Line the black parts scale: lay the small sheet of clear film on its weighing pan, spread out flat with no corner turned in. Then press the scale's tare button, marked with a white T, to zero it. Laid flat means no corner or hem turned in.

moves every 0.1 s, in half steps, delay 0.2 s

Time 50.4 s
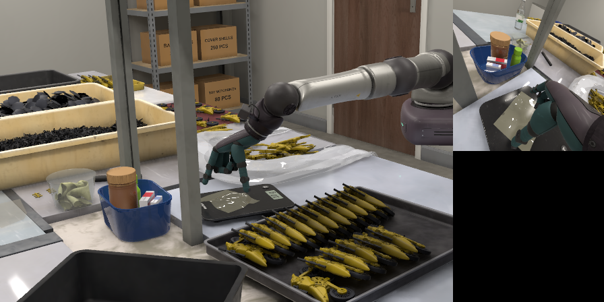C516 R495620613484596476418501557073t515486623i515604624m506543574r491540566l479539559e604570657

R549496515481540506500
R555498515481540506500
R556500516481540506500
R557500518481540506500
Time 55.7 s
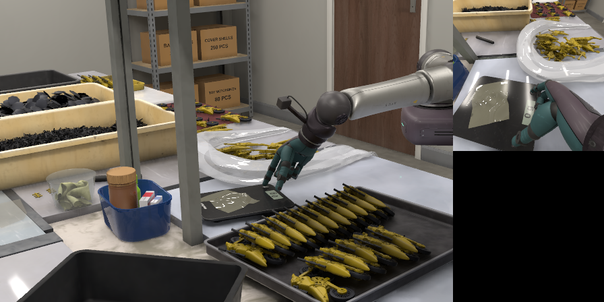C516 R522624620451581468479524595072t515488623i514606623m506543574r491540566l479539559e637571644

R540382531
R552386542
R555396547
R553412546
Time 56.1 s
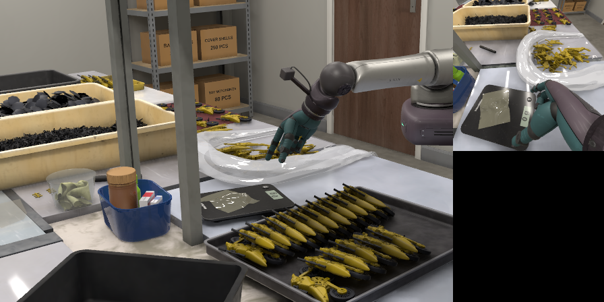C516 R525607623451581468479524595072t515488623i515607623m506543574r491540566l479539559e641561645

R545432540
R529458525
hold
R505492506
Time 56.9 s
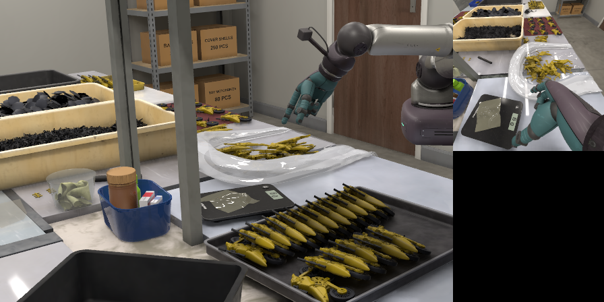C516 R535589632451581468479524595072t515488623i515606624m506543574r491540566l479539559e653550648

hold
hold
hold
hold
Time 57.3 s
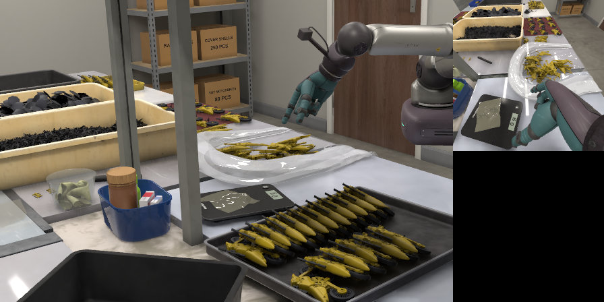C516 R535589632451581468479524595072t515488623i515606624m506543574r491540566l479539559e653550648

hold
hold
hold
hold
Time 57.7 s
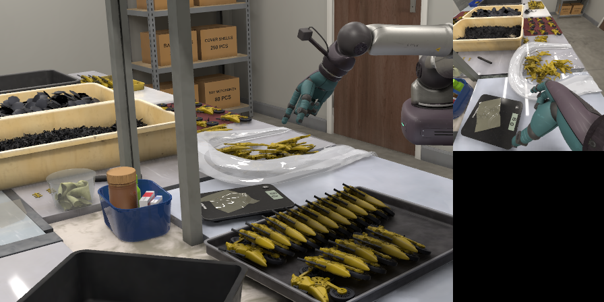C516 R535589632451581468479524595072t515488623i515606624m506543574r491540566l479539559e653550648

done
